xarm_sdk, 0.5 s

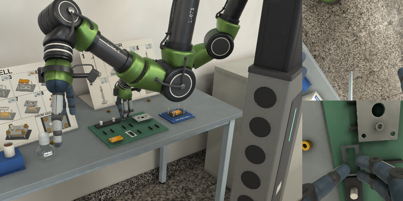R 503 10 33, 3 0 -100, -95 32 -3, 8, tips 0 -13 145, 12 13 147, -12 13 147. L 190 569 321, 0 0 -100, -67 74 0, 126, tips 0 75 145, 12 -74 147, -12 -74 147. Base. Camera -371 996 681, 54 -74 -40, -80 -60 2
right.set_servo_cartesian([502.7, 10.0, 32.8, -178.6, 0.3, -108.4])
right.set_gripper_position(57)
right.move_thumb(0.0, -12.6, 145.1)
right.move_index(11.5, 13.0, 146.9)
right.move_middle(-11.5, 12.9, 147.0)
left.set_servo_cartesian([190.3, 568.6, 321.3, 180.0, 0.0, -138.1])
left.set_gripper_position(850)
left.move_thumb(0.0, 75.2, 145.4)
left.move_index(11.5, -74.1, 146.5)
left.move_middle(-11.5, -74.1, 146.5)
base.move(0.0, 0.0, 0.0)

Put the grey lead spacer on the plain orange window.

right.set_servo_cartesian([468.8, -35.2, 91.6, -178.9, 2.9, -108.4])
right.set_gripper_position(0)
right.move_thumb(0.0, -2.8, 141.2)
right.move_index(11.5, 5.9, 143.5)
right.move_middle(-11.5, 5.7, 143.6)
left.set_servo_cartesian([189.8, 568.7, 321.3, 180.0, 0.0, -138.1])
base.move(0.0, -0.1, 0.0)
